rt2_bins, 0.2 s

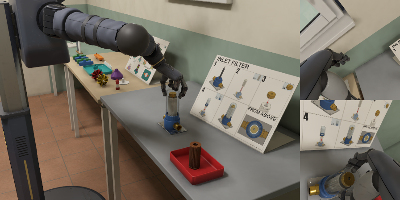R 467 -341 155, 0 2 -100, 75 -66 -1, 48, tips 15 15 124, 25 78 125, 6 78 125, -10 43 56, -22 42 51. L 554 -94 595, 0 0 -100, -100 0 0, 96, tips 15 12 123, 21 -106 124, 4 -106 125, -13 -107 122, -28 -104 102. Camera -172 -1296 595, 45 81 -38, 87 -49 -1

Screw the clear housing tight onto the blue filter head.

0 128 128 128 129 128 39 166 128 122 130 128 130 129 128 131 129 128 128 128 128 128 128 128 128 128 128 128 128 0 128 128 128 128 128 128 128 128 128 128 128 128 128 128 128
